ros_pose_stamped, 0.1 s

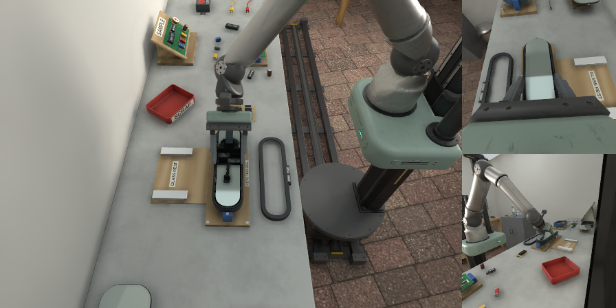R 545 273 74, 0 75 -66, 100 0 0, 62. Camera 533 724 709, 1 -59 -81, -100 -2 0
pose: {position: {x: 0.5451, y: 0.2734, z: 0.0740}, orientation: {x: -0.645, y: -0.645, z: -0.290, w: 0.290}}
gripper: {position: 0.0622}

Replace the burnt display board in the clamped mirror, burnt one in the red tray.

pose: {position: {x: 0.5451, y: 0.2735, z: 0.0742}, orientation: {x: -0.644, y: -0.646, z: -0.290, w: 0.290}}
gripper: {position: 0.0550}
